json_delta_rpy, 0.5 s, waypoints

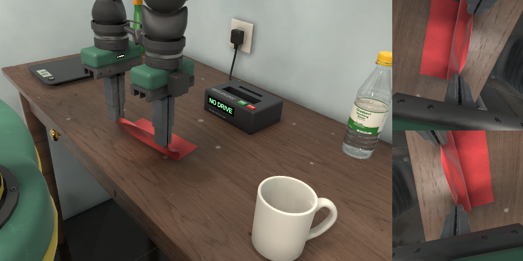R 437 -89 57, -3 0 -100, 100 -3 -3, 2. L 440 48 58, -3 1 -100, -100 3 3, 2. Base. Camera 32 -472 405, 69 52 -51, 62 -78 4

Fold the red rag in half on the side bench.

{"right": {"position": {"x": 74.4, "y": 0.4, "z": -19.6}, "rotation": {"roll": 1.1, "pitch": 18.6, "yaw": 0.6}, "grip": 0.00}, "left": {"position": {"x": 75.1, "y": 1.6, "z": -20.1}, "rotation": {"roll": 0.3, "pitch": 19.1, "yaw": 0.5}, "grip": 0.00}, "base": {"forward": -0.2, "left": 0.2, "turn_left": 0.0}}
